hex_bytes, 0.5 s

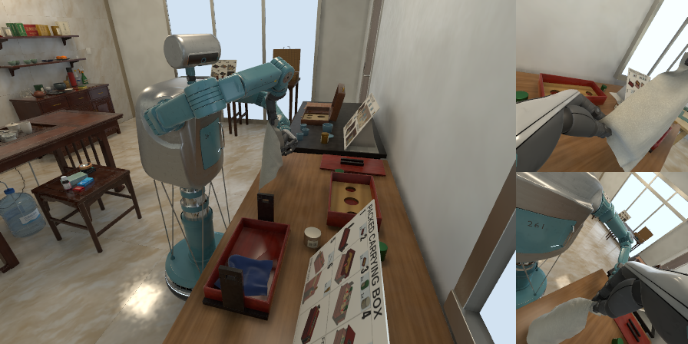R 44 308 1005, 0 100 0, -10 0 100, 0, tips 11 39 125, 20 45 124, 2 48 125. L 98 485 1108, -51 41 -76, -84 -8 53, 0, tips 15 -44 125, 26 -50 126, 4 -47 126. Base. Camera 664, -1 47 88, 100 3 0

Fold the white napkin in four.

8C37C1849800805BE0FFF8008008008008008008008008008EC9FD6337B63C9673FFF800800800800800800800800800800800800
